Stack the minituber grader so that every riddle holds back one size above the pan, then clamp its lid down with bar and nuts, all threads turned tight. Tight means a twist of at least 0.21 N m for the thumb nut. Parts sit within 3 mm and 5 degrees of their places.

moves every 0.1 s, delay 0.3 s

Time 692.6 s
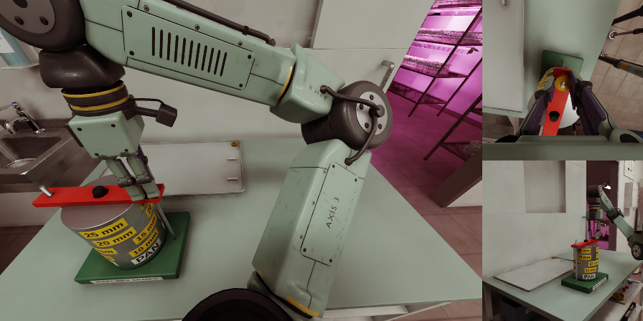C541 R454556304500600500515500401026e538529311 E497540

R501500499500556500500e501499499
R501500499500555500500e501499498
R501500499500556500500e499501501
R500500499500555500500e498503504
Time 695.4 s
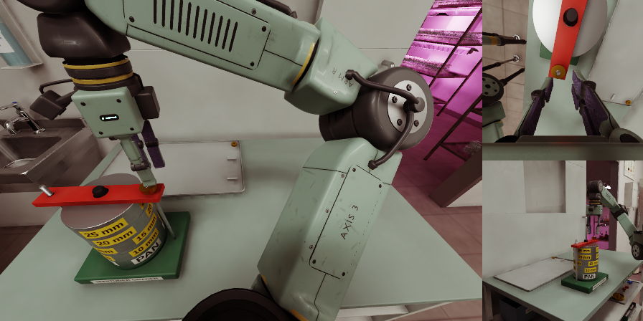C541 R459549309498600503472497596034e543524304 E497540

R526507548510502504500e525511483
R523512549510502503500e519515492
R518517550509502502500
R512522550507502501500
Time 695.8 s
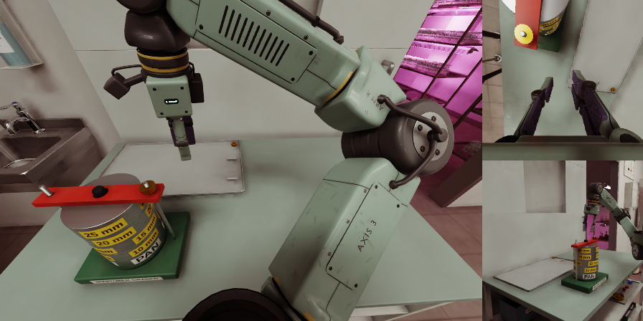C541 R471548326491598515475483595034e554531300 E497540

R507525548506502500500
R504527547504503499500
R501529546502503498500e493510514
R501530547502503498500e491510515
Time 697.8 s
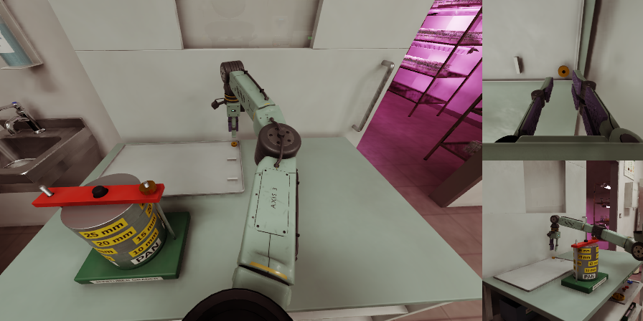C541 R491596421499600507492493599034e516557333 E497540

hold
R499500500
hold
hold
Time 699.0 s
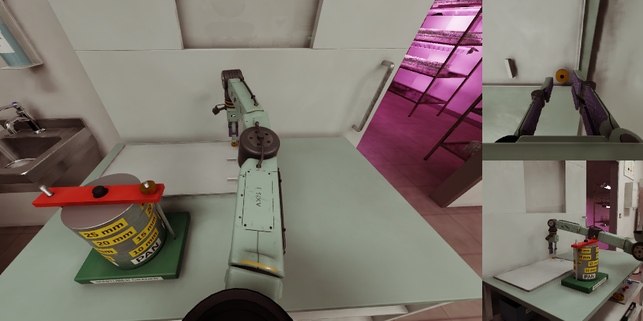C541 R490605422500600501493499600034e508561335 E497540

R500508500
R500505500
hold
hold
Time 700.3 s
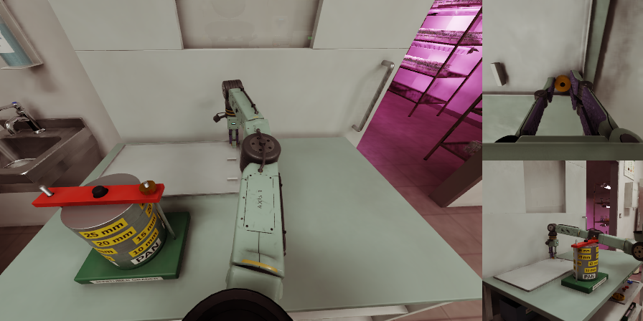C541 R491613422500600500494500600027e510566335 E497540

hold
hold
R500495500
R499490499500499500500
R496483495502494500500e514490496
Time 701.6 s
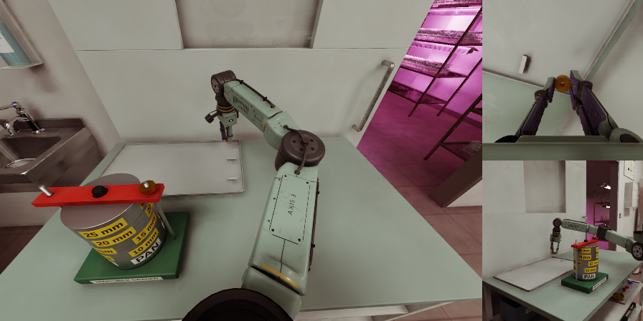C541 R483600411499598518448484584026e532560328 E497540

R480480468506460491500e511490491
R479480467505459490500
R479480466503459489500
R479480466503459488500e500491497
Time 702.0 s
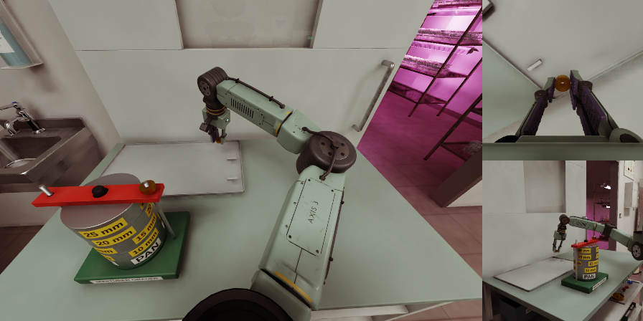C541 R475591397495595530409483538026e543557322 E497540

R479480467503459489500e498488497
R479480467503459489500
R479480466503459489500
R479480466503459489500
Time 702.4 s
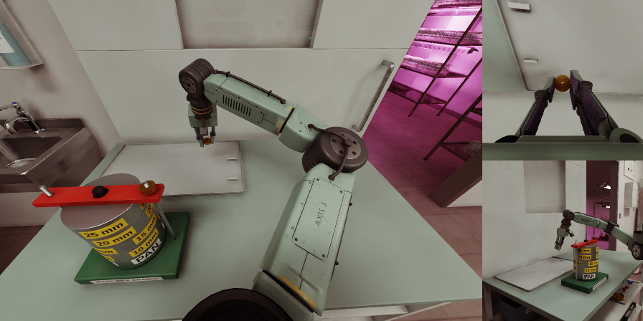C541 R466583383492594532402499478026e545552319 E497540

R479480466503460489500e492491502
R479481467503461490500e491490502
R479481466504460490500e490492503
R479481466505459490500e488494504
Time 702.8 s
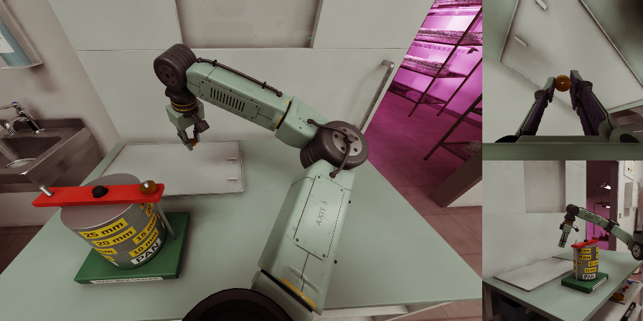C541 R457575368488594531434516426026e544549319 E497540

R480481466505460490500e486494505
R479481466505460490500e484494506
R479481466505459491500e482494506
R479482466505459491500e481495507
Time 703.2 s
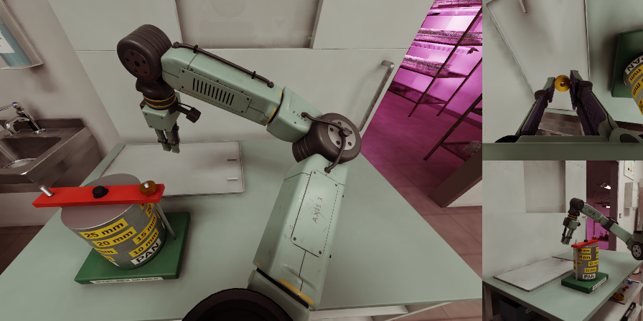C541 R448566353485594529490528404026e539545320 E497540

R479483465505459491500e478495507
R479484464505459491500e474495508
R480485465504460491500e473495507
R480486465503460491500e470494507
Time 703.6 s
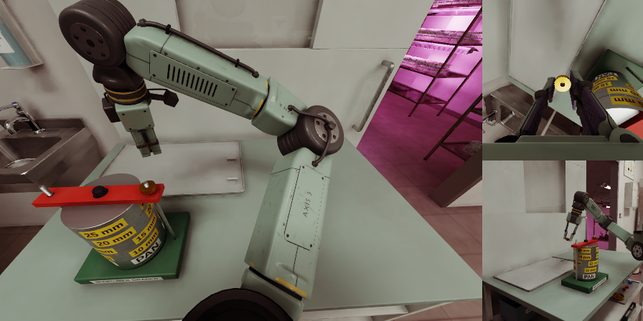C541 R439558338481595526550532420026e532543323 E497540

R480486463502459490500e471486502
R480487463501459489500e471480497
R481490464500460489500e466487499
R480491464498461490500e459494502
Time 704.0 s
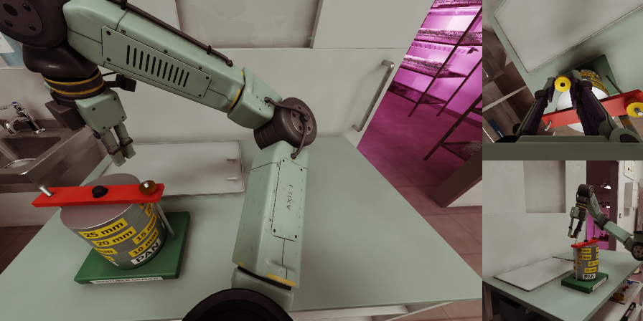C541 R430552323480596520591526467026e520540326 E497540

R480493467497465490500e457495501
R480496472497472491500e461493497
R480500478496482492500e468490494
R481502485496491494500e475491493
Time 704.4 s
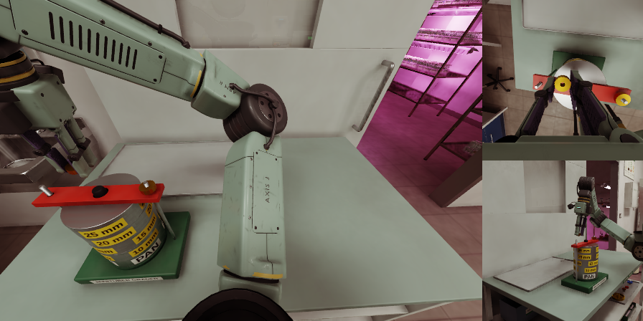C541 R422547307488599509597510523026e505534325 E497540

R483504490497497495500e480494494
R489504495498500497500e487497496
R494503498
R498501499499500500500
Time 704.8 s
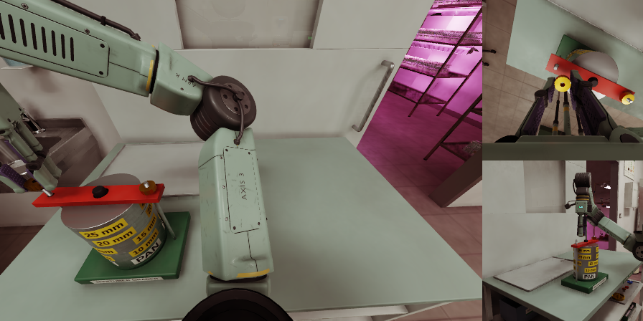C541 R413547299498600502589501545026e490530323 E497540

hold
R500500500
hold
hold
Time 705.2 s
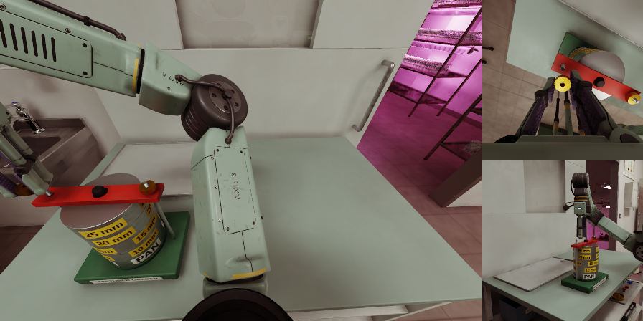C541 R411548297500600500589500545026e486530322 E497540

R499500502
R498500504
R497501507
R496501509e499499500
R496502509
R496502507
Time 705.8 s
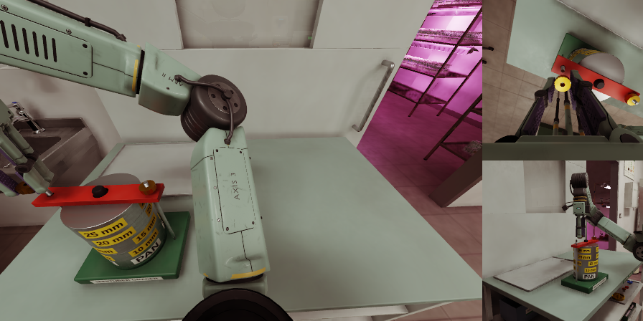C541 R410548299500600500589500545026e486530323 E497540

R498504504
R499505502501497500500
R500505500501489500500e499504502
R500505500500480500500e499504502
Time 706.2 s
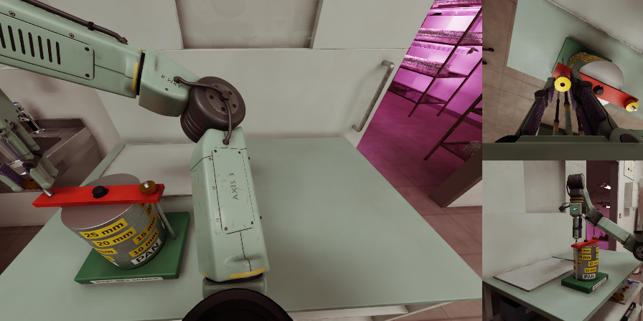C541 R409550302500600500589500545026e486531323 E497540

R500504500499471500500e499504502
R500504500499464500500e499504502
R500504500500461500500e499504502
R499504500500459500500e499503502
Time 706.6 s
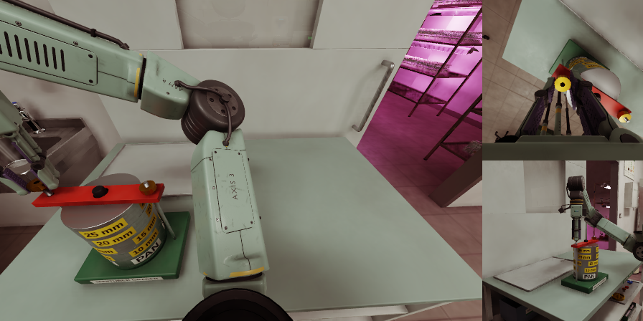C541 R408552302500600500577500563026e485532324 E497540

R499503500500460500500e499503502
R500504500500462500500e499503502
R500504500500469500500e500504502
R500504500500478500500e499504502
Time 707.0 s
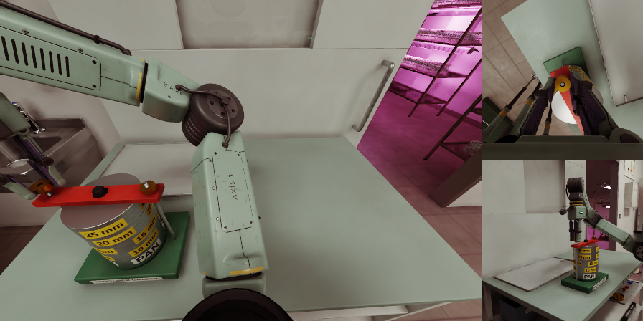C541 R408553302500600500529500596026e485534325 E497540

R500503500500488500500e500503501
hold
hold
hold
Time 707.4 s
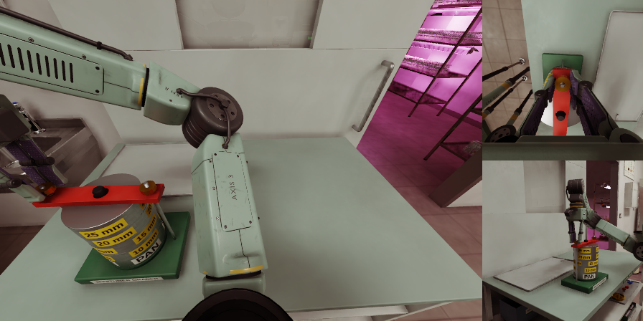C541 R408555302500600500489500599026e485536326 E497540

R499501501500511500500
R499501501500524500500
R500501501500539500500e511484493
R500501501500550500500
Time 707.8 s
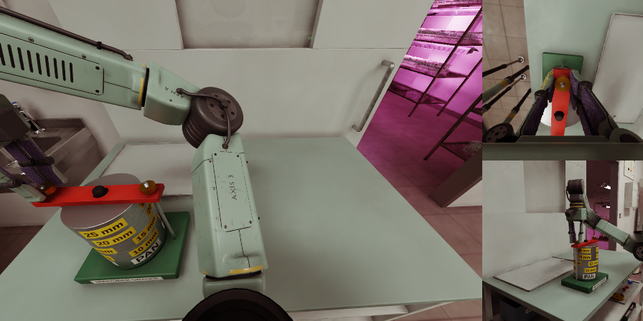C541 R408555302500600500489500599026e485536326 E497540

R500501501501555500500e509487493
R500501501501556500500e503496497
R500501500500557500500e503495497
R500501500500556500500e502497499
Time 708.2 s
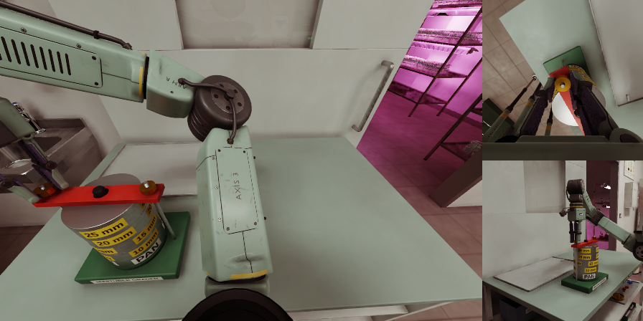C541 R408555302500600500548500588026e488530323 E497540

R500501500500557500500e500500501
R500501500500554500500e500501500
R500501500500555500500e500500500
R500501500500555500500e498502501
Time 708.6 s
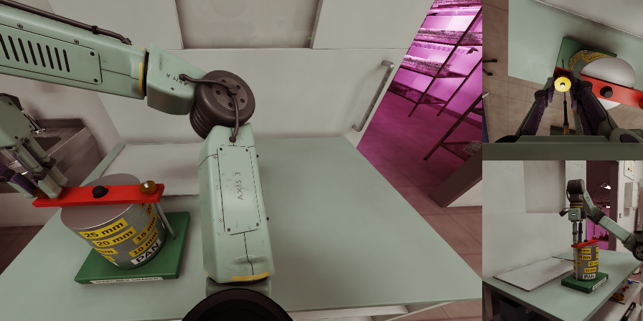C541 R408555302500600500597500523026e490528322 E497540

R500501499500555500500e498503502
R500501499500556499500e500498499
R500501499500556499500e500497498
R500501499500555500500e499501500
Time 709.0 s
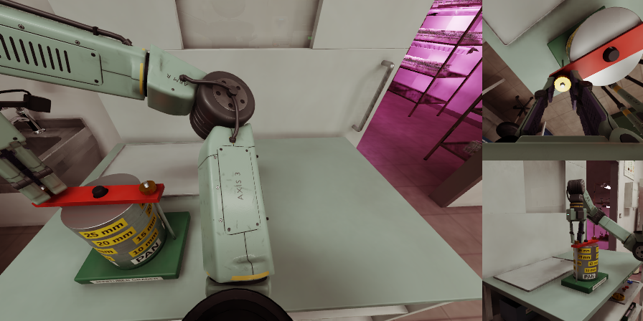C541 R409555302500600500583500444026e490529322 E497540

R499501499500556500500e499501500
R499501499500556500500e499500500
R499501499500556500500e499502501
R499501499500555500500e498503502
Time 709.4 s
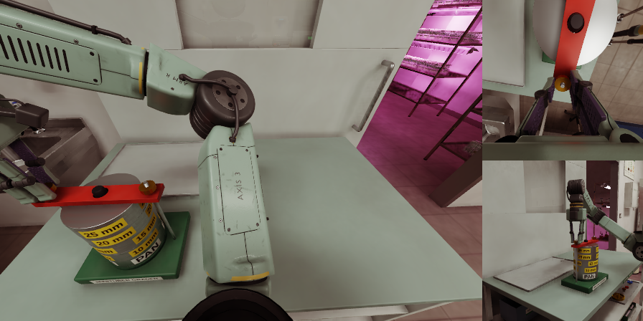C541 R409555302500600500515500401026e490528322 E497540

R499501499500555500500e501498499
R499501500500556500500e500498499
R499501500500555500500e499501500
R499501500500555500500e499500500
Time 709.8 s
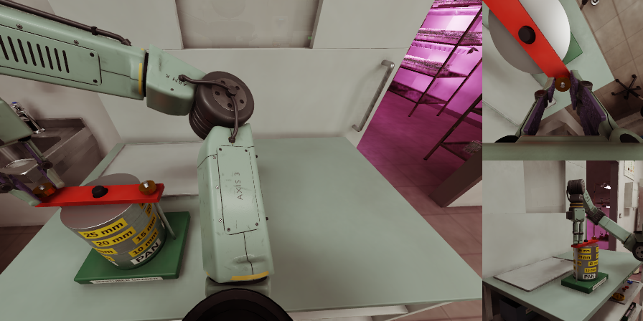C541 R409555302500600500436500423026e489529322 E497540

R498501500500556500500e499500500
R498501500500556500500e498502501
R499501500500555500500e501495497
R499501501500554500500e501496498
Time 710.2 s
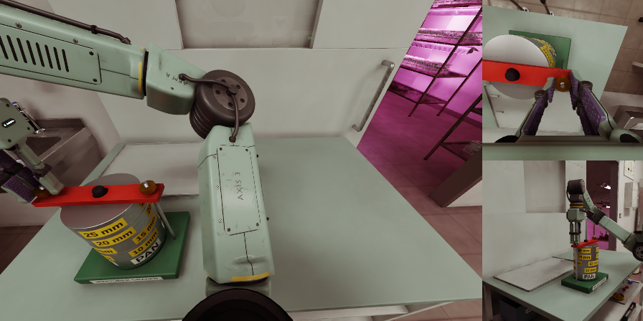C541 R408555302500600500400500495026e490528322 E497540

R499501501500543500500
R499501501500532500500
R499501500500517500500
hold
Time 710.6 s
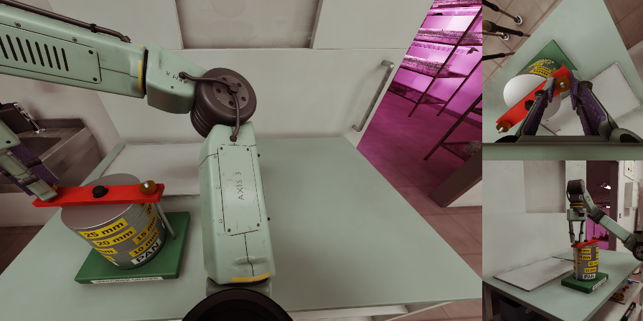C541 R408555302500600500426500568026e490527321 E497540

hold
R499501501500489500510
R499501501500475500500
R499501500500461500500
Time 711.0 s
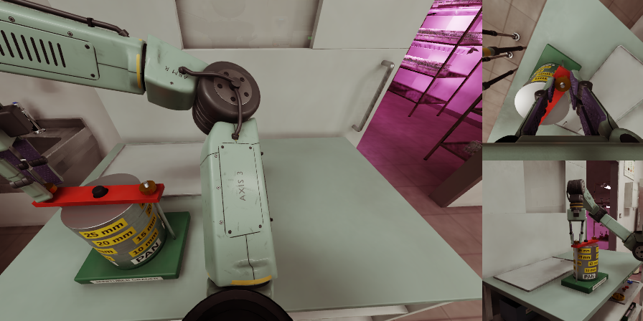C541 R408555302500600500443500582026e492525320 E497540

R500500500500450500500
R500499500500445500500
R500500500500444499500e489516507
R500500500500445499500e495505502
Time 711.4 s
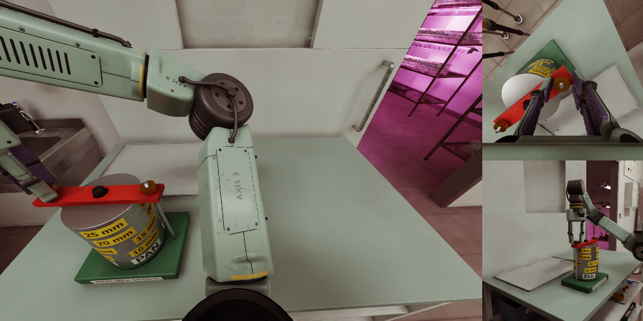C541 R408556302500600500414500551036e489529322 E497540

R501500499500446500500e500500500
R501500499500444500500e501500500
R500500500500445500500e500500500
R500499500500445500500e500499500
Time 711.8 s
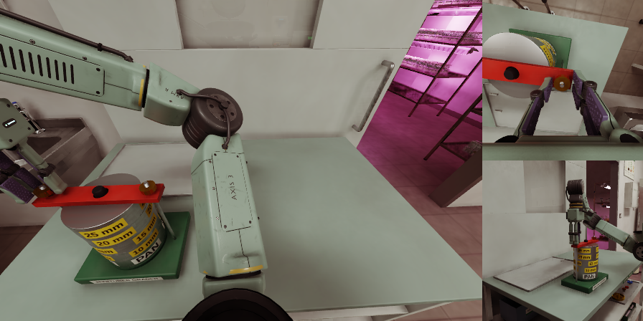C541 R408556302501600500404500472036e485536326 E497540

R500500500500444500500e501499500
R500500500500444500500e501500500
R500500500500445500500e500500500
R500500500500446500500e500500500
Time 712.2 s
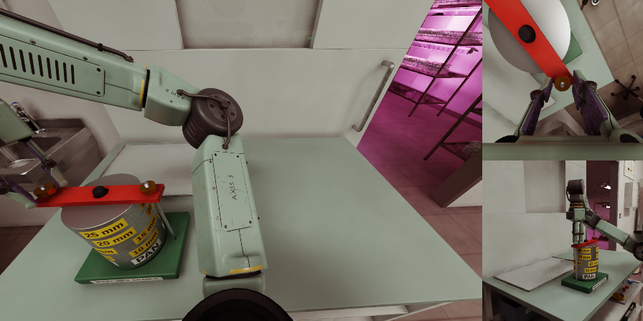C541 R409556302500600500455500411036e485536326 E497540

R500500500500445500500e501500500
R500500500500444500500e501500500
R500500500500444500500e500500500
R500500500500446500500e500500500
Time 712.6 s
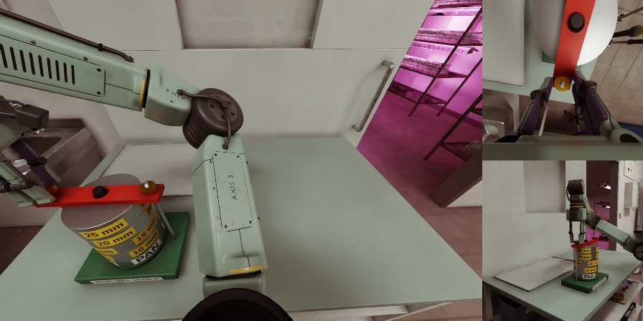C541 R408556302500600500535500406036e485536326 E497540

R500500500500446500500e500500500
R500500500500446500500e500499499
R500500500500445500500e500499499
R500500500500444500500e500500500
